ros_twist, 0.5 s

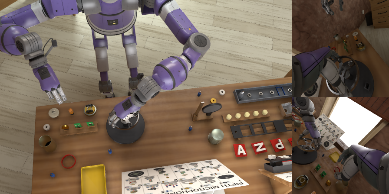R 468 -245 243, 20 7 -98, 92 33 21, 36, tips 15 21 124, 24 72 125, 6 72 125, -10 40 66. L 536 -7 115, 0 0 -100, -26 97 0, 96, tips 15 19 119, 21 -110 121, 4 -110 124, -13 -106 122. Base. Camera 988 -13 1147, -45 10 -89, 16 99 3

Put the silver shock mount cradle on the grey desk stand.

right_twist: {linear: {x: 0.000, y: 0.000, z: 0.000}, angular: {x: 0.00, y: 0.00, z: 0.00}}
right_gripper: {position: 0.036}
right_thumb: {thumb_x: 0.000, thumb_y: 0.000, thumb_z: 0.000}
right_index: {index_x: 0.000, index_y: 0.000, index_z: 0.000}
right_middle: {middle_x: 0.000, middle_y: 0.000, middle_z: 0.000}
right_ring: {ring_x: 0.000, ring_y: 0.000, ring_z: 0.000}
left_twist: {linear: {x: 0.001, y: -0.002, z: -0.025}, angular: {x: -0.02, y: 0.07, z: -0.02}}
left_gripper: {position: 0.096}
left_thumb: {thumb_x: 0.000, thumb_y: 0.000, thumb_z: 0.000}
left_index: {index_x: 0.000, index_y: 0.000, index_z: 0.000}
left_middle: {middle_x: 0.000, middle_y: 0.000, middle_z: 0.000}
left_ring: {ring_x: 0.000, ring_y: 0.000, ring_z: 0.000}
cmd_vel: {linear: {x: 0.000, y: 0.000}, angular: {z: 0.000}}
